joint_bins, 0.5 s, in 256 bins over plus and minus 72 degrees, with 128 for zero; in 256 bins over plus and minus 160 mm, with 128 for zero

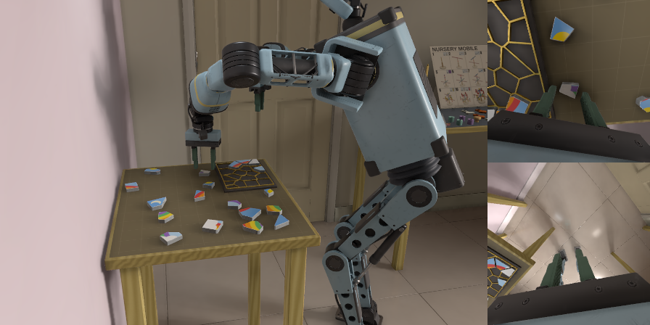R joints 107 26 -77 103 -97 100 75, 477 -88 151, 0 1 -100, 0 -100 -1, 27. L joints -49 135 49 96 98 -59 -30, 522 309 35, 0 0 -100, 96 27 0, 48. Torso joints 402. Base. Camera -124 1465 542, 37 -86 -35, -92 -39 -1

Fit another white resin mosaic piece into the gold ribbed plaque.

128 128 128 128 128 128 128 64 124 128 129 126 125 130 129 110 127 128 128 128
